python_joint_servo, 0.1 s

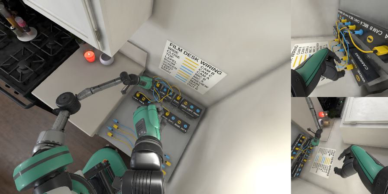R joints 112 -10 -29 68 54 -97 -43, 472 119 598, 74 2 -67, -3 100 0, 16, tips 15 25 124, 15 68 125, 7 44 74, -10 40 66, -21 39 59. L joints 59 57 -49 72 86 -38 -82, 682 401 127, 67 32 -67, -42 91 1, 16, tips 15 -25 125, 15 -68 126, 7 -44 74, -10 -40 66, -21 -39 59. Torso joints 289. Base. Camera 351 68 1028, 25 26 -93, 85 -52 8
right.servo_j([1.949, -0.174, -0.510, 1.186, 0.945, -1.689, -0.748])
right.gripper.move(0.016)
right.move_thumb(0.015, 0.025, 0.124)
right.move_index(0.015, 0.068, 0.125)
right.move_middle(0.007, 0.044, 0.074)
right.move_ring(-0.010, 0.040, 0.066)
right.move_little(-0.021, 0.039, 0.059)
left.servo_j([1.022, 0.995, -0.851, 1.261, 1.507, -0.663, -1.438])
left.gripper.move(0.016)
left.move_thumb(0.015, -0.025, 0.125)
left.move_index(0.015, -0.068, 0.126)
left.move_middle(0.007, -0.044, 0.074)
left.move_ring(-0.010, -0.040, 0.066)
left.move_little(-0.021, -0.039, 0.059)
torso.move(0.289)
base.move(0.000, 0.000, 0.000)

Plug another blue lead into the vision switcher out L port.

right.move_index(0.015, 0.069, 0.125)
right.move_middle(0.007, 0.043, 0.073)
right.move_little(-0.022, 0.039, 0.059)
left.servo_j([1.024, 1.006, -0.850, 1.279, 1.501, -0.670, -1.420])
left.move_index(0.015, -0.069, 0.126)
left.move_middle(0.006, -0.044, 0.074)
